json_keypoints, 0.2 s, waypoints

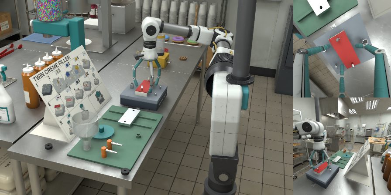R 376 -461 81, 1 1 -100, 40 -92 -1, 96, tips 0 -53 199, 50 29 200, -46 26 199. Base. Camera 101 1039 808, 16 -87 -46, -98 -20 2
{"arm": {"points": [375.3, -461.8, 201.3, 353.2, -407.5, 81.6, 399.6, -513.7, 81.0], "thumb": [0.0, -52.9, 199.3], "index": [49.8, 28.9, 199.7], "middle": [-45.7, 25.7, 199.3]}, "base": [0.0, 0.0, 0.000]}

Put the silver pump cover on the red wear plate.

{"arm": {"points": [375.2, -461.7, 201.1, 353.6, -408.7, 81.5, 398.9, -512.4, 80.8], "thumb": [0.0, -53.8, 199.3], "index": [46.2, 26.8, 199.7], "middle": [-45.5, 26.0, 199.3]}, "base": [0.0, -0.1, 0.000]}
